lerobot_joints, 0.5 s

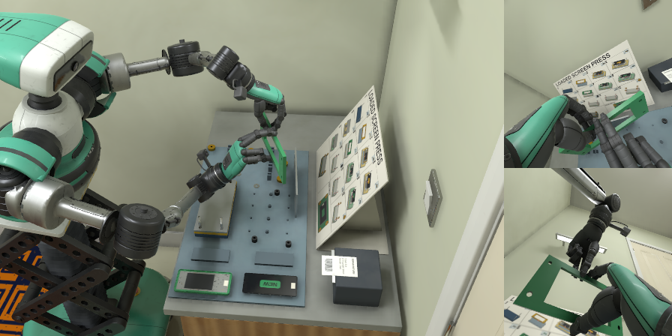R joints 90 15 -113 93 -53 -90 134, 602 85 239, 94 34 0, 5 -16 99, 89, tips 15 -5 125, 24 98 126, 6 101 125, -9 41 58, -21 40 53. L joints 98 30 -65 94 51 -104 70, 601 107 288, 3 0 -100, -95 -32 -3, 4, tips 15 -37 125, 23 -56 125, 6 -55 126, -10 -43 56, -22 -42 51. Torso joints 220. Base. Camera 680 -966 1080, -9 75 -66, 99 10 -2
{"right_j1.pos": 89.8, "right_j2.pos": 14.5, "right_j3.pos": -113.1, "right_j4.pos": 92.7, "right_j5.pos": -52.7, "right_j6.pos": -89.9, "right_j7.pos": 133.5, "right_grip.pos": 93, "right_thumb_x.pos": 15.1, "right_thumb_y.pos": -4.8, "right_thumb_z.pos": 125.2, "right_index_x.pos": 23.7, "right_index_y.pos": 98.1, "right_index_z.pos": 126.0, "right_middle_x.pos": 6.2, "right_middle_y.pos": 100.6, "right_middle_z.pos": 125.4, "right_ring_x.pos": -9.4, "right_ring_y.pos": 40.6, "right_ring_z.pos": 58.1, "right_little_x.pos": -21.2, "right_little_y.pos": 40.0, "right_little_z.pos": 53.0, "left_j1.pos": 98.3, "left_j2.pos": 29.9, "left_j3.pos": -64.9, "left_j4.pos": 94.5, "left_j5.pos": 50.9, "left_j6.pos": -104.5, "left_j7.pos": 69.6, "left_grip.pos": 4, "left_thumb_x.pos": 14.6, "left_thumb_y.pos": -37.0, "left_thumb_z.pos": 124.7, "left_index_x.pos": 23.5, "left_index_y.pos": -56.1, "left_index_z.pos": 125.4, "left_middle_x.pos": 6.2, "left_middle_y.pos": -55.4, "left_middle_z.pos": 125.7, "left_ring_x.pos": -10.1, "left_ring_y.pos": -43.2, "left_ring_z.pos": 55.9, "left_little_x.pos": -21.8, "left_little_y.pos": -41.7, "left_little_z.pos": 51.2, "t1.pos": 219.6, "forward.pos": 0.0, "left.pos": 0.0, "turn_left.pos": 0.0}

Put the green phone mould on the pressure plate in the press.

{"right_j1.pos": 89.8, "right_j2.pos": 14.5, "right_j3.pos": -113.0, "right_j4.pos": 92.6, "right_j5.pos": -52.7, "right_j6.pos": -89.9, "right_j7.pos": 133.6, "right_grip.pos": 77, "right_thumb_x.pos": 15.1, "right_thumb_y.pos": 16.2, "right_thumb_z.pos": 128.2, "right_index_x.pos": 23.0, "right_index_y.pos": 87.4, "right_index_z.pos": 127.0, "right_middle_x.pos": 6.0, "right_middle_y.pos": 89.2, "right_middle_z.pos": 125.6, "right_ring_x.pos": -10.1, "right_ring_y.pos": 42.5, "right_ring_z.pos": 55.9, "right_little_x.pos": -21.6, "right_little_y.pos": 42.0, "right_little_z.pos": 50.9, "left_j1.pos": 98.3, "left_j2.pos": 29.9, "left_j3.pos": -64.8, "left_j4.pos": 94.5, "left_j5.pos": 50.9, "left_j6.pos": -104.5, "left_j7.pos": 69.6, "left_grip.pos": 19, "left_thumb_x.pos": 14.6, "left_thumb_y.pos": -28.7, "left_thumb_z.pos": 124.8, "left_index_x.pos": 23.7, "left_index_y.pos": -64.8, "left_index_z.pos": 125.6, "left_middle_x.pos": 6.2, "left_middle_y.pos": -64.7, "left_middle_z.pos": 125.9, "left_ring_x.pos": -10.1, "left_ring_y.pos": -42.7, "left_ring_z.pos": 57.9, "left_little_x.pos": -21.8, "left_little_y.pos": -40.2, "left_little_z.pos": 53.7, "t1.pos": 219.7, "forward.pos": 0.0, "left.pos": 0.0, "turn_left.pos": 0.0}
